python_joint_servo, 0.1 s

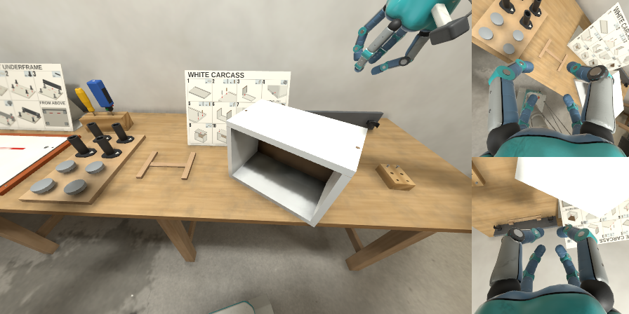R joints 56 89 -58 127 66 -70 38, 445 -381 358, 46 -8 -88, 84 36 40, 30, tips 0 -22 123, 23 0 123, 0 21 123, -21 0 123. L joints 91 86 -95 127 -109 44 48, 469 278 386, 52 -24 -82, 75 -33 57, 70, tips 0 41 123, 42 0 123, 0 -42 123, -41 0 123. Torso joints 627. Base. Head -15 42. Camera 156 -22 428, 72 -19 -67, -26 -97 0
right.servo_j([0.979, 1.545, -1.009, 2.218, 1.154, -1.227, 0.667])
right.gripper.move(0.030)
right.move_thumb(0.000, -0.022, 0.123)
right.move_index(0.023, 0.000, 0.123)
right.move_middle(0.000, 0.021, 0.123)
right.move_ring(-0.021, 0.000, 0.123)
left.servo_j([1.589, 1.495, -1.659, 2.218, -1.905, 0.776, 0.832])
left.gripper.move(0.070)
left.move_thumb(0.000, 0.041, 0.123)
left.move_index(0.042, 0.000, 0.123)
left.move_middle(0.000, -0.042, 0.123)
left.move_ring(-0.041, 0.000, 0.123)
torso.move(0.627)
base.move(0.000, 0.000, 0.000)
head.move(-0.261, 0.733)

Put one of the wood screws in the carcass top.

right.servo_j([0.892, 1.606, -1.038, 2.139, 1.210, -1.111, 0.527])
right.gripper.move(0.022)
right.move_thumb(0.000, -0.017, 0.123)
right.move_index(0.018, 0.000, 0.123)
right.move_middle(0.000, 0.017, 0.123)
right.move_ring(-0.017, 0.000, 0.123)
left.servo_j([1.590, 1.495, -1.659, 2.219, -1.905, 0.776, 0.833])
left.move_ring(-0.042, 0.000, 0.123)
head.move(-0.259, 0.733)
